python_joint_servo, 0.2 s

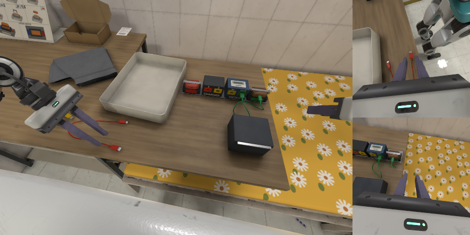R joints 84 85 -88 130 -124 60 54, 491 -350 140, 64 0 -76, 0 -100 0, 28. L joints -8 67 8 118 -80 91 -71, 318 295 64, -6 -52 -85, -99 12 0, 28. Torso joints 333. Base. Head 11 54. Camera 141 14 491, 57 11 -81, 19 -98 0
right.servo_j([1.472, 1.478, -1.541, 2.261, -2.168, 1.053, 0.944])
right.gripper.move(0.028)
left.servo_j([-0.132, 1.171, 0.141, 2.057, -1.396, 1.581, -1.238])
left.gripper.move(0.028)
torso.move(0.333)
base.move(0.000, 0.000, 0.000)
head.move(0.190, 0.951)

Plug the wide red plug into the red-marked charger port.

left.servo_j([-0.131, 1.149, 0.093, 2.065, -1.440, 1.547, -1.237])
